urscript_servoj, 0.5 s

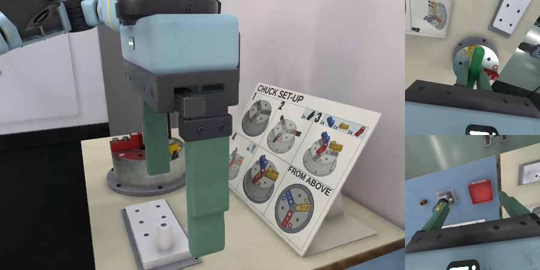R joints 4 113 16 125 -66 84 -142, 312 -388 300, 0 0 -100, 0 100 0, 110. L joints 117 41 -103 100 -77 86 -24, 462 204 252, 0 -1 -100, -99 -14 0, 17. Torso joints 510. Base. Camera 255 -598 413, 34 89 -31, 93 -36 -2
servoj([0.0630, 1.9707, 0.2751, 2.1803, -1.1526, 1.4736, -2.4775]) # right
rq_move(0) # right
servoj([2.0502, 0.7143, -1.7955, 1.7459, -1.3391, 1.5072, -0.4271]) # left
rq_move(215) # left
set_torso([0.510])
set_base([0.000, 0.000, 0.0000])

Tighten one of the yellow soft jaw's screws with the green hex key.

servoj([0.0719, 1.9679, 0.2745, 2.1817, -1.1517, 1.4782, -2.4768]) # right
servoj([2.0057, 0.7235, -1.7255, 1.7564, -1.3766, 1.5507, -1.5769]) # left
rq_move(255) # left
set_torso([0.509])
set_base([0.000, 0.000, -0.0001])
